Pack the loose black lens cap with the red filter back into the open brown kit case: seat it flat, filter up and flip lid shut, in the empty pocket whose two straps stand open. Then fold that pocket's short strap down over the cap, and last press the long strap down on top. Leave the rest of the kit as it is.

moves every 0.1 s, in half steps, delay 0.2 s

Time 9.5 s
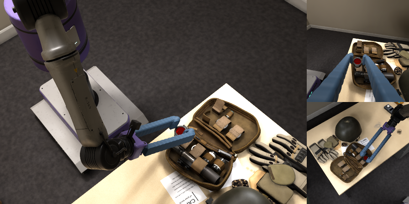C556 R510806425555564553569501428045e418662438

R573498561500498498500
R565502556
R558504549
R548508547498500498500
R544508544
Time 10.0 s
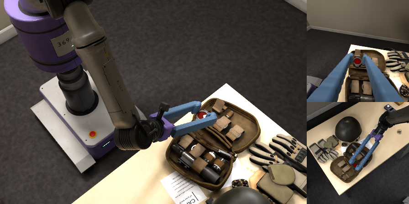C556 R530808441554564555571501429045e433661446

R535508537500500500500
R526504526
R513500515
hold
hold
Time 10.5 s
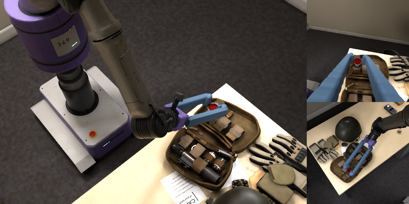C556 R540810451554564555571501430045e441661451

hold
R498510502
R498524504
R498530504
R498526502
